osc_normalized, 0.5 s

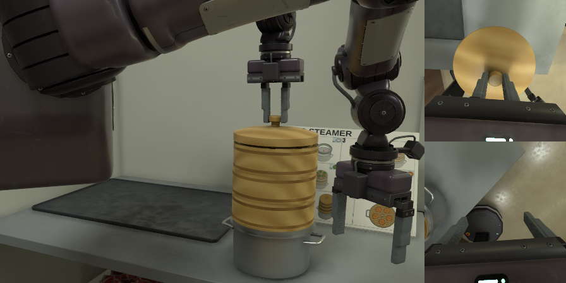R 518 -172 153, 0 1 -100, 8 -100 -1, 110. L 499 87 330, 3 -2 -100, 69 -72 3, 27. Base. Camera 61 -628 400, 37 92 -15, 93 -38 1

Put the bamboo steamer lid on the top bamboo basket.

[0.001, -0.002, -0.001, 0.000, 0.000, 0.000, -1.00, 0.000, -0.005, -0.031, 0.000, 0.000, 0.000, 0.21, 0.000, 0.000, 0.000]
